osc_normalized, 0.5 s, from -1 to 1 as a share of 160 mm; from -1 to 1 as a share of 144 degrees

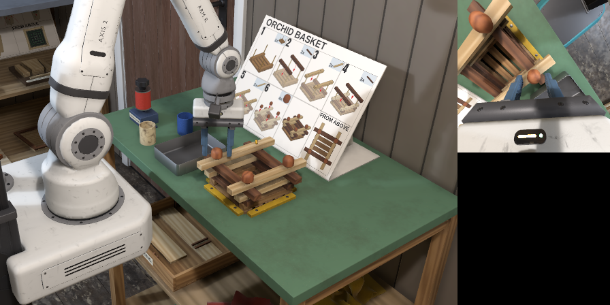R 388 -8 94, -1 0 -100, -81 59 0, 44. Base. Camera -320 -975 828, 52 68 -53, 81 -59 3

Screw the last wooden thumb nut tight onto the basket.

[0.069, 0.573, 0.014, -0.014, 0.008, 0.066, 0.19, 0.000, 0.000, 0.000]
